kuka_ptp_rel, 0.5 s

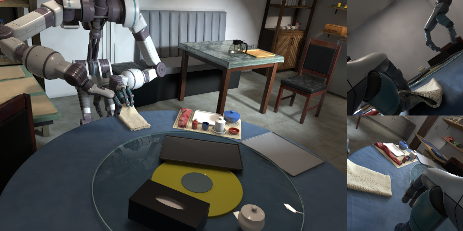R joints 91 54 -84 96 104 -41 -41, 720 -160 120, 5 13 -99, 35 93 14, 49, tips 21 23 153, 30 93 155, 5 93 155. L joints 23 32 -60 123 -69 -70 83, 515 31 51, 76 5 -65, -65 -4 -76, 2, tips 19 -47 152, 30 -70 154, 6 -69 153. Torso joints 482. Base. Camera 2048 -608 794, -76 48 -43, 49 86 9

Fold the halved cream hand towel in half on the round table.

R: PTP_REL {A1 -0.07, A2 -0.02, A3 -0.02, A4 -0.05, A5 0.02, A6 0.03, A7 -0.06}
R: GRIP(49.0)
L: PTP_REL {A1 2.48, A2 -1.13, A3 3.45, A4 4.60, A5 15.60, A6 -2.72, A7 -10.91}
L: GRIP(0.0)
